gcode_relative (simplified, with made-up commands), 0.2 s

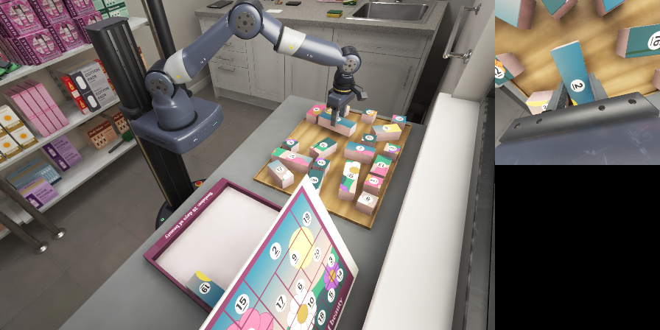R 613 292 62, -1 0 -100, -18 -98 0, 42. Base. Camera 843 -542 653, -46 55 -69, 82 56 -10

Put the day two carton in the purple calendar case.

G91 G1 X-1.2 Y-3.7 Z24.7 A-0.1 B0.1 C0.5 S32.7
